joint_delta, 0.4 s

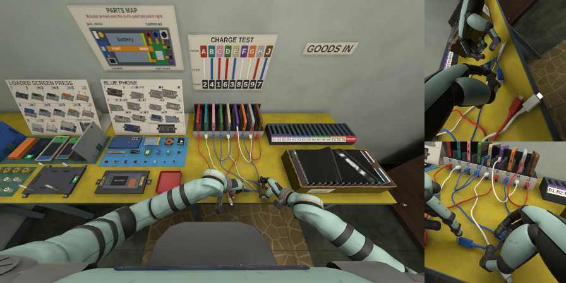R joints -14 49 -27 124 32 -40 73, 313 -199 833, 7 57 -82, 99 -12 0, 10, tips 14 23 90, 14 56 92, 6 36 62. L joints 26 11 -59 104 43 -79 22, 307 -91 833, 10 4 -99, -34 94 0, 0, tips 28 -66 79, 24 -92 102, 5 -34 54. Torso joints 319. Base. Head 0 49. Camera 97 -2 1442, 62 0 -79, 0 -100 0

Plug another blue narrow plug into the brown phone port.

Rt500500499i500500500m500500500 L498496493480487525490500t500500500i500499500m500499500 B500500500
